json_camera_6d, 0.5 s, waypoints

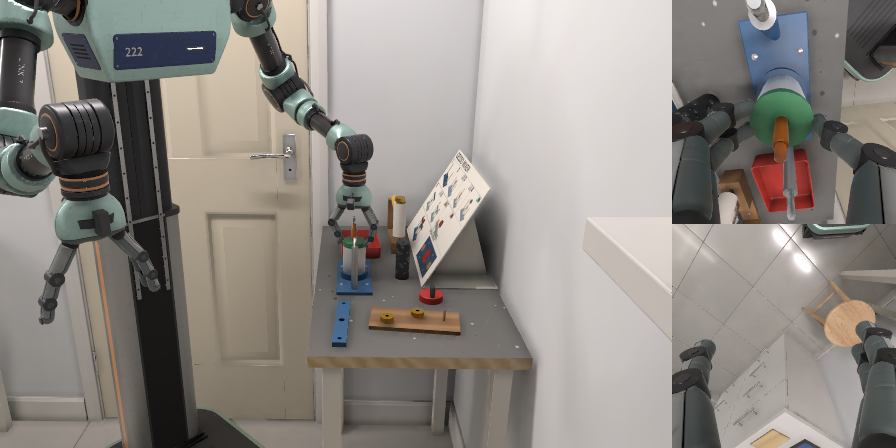R -328 99 843, 0 94 34, 71 -24 66, 126, tips 0 -75 146, 12 74 147, -12 74 147. L 45 38 1544, 0 94 34, -98 -7 18, 49, tips 0 33 145, 12 -33 146, -12 -33 146. Base. Camera 672, 0 -94 -34
{"right": {"position": [-0.328, 0.099, 0.843], "rotation": [-0.703, -0.242, 0.669, 0.711, -0.240, 0.660], "gripper": 0.126, "thumb": [0.000, -0.075, 0.146], "index": [0.012, 0.074, 0.147], "middle": [-0.012, 0.074, 0.147]}, "left": {"position": [0.045, 0.038, 1.544], "rotation": [-0.191, 0.332, -0.923, -0.982, -0.067, 0.179], "gripper": 0.049, "thumb": [0.000, 0.033, 0.145], "index": [0.012, -0.033, 0.146], "middle": [-0.012, -0.033, 0.146]}, "base": [0.000, 0.000, 0.000]}

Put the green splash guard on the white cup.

{"right": {"position": [-0.327, 0.099, 0.843], "rotation": [-0.703, -0.241, 0.669, 0.711, -0.241, 0.660], "gripper": 0.126, "thumb": [0.000, -0.075, 0.146], "index": [0.012, 0.074, 0.147], "middle": [-0.012, 0.074, 0.147]}, "left": {"position": [0.045, 0.041, 1.547], "rotation": [-0.192, 0.332, -0.924, -0.981, -0.068, 0.180], "gripper": 0.057, "thumb": [0.000, 0.038, 0.145], "index": [0.012, -0.038, 0.147], "middle": [-0.012, -0.037, 0.146]}, "base": [0.000, 0.001, 0.000]}
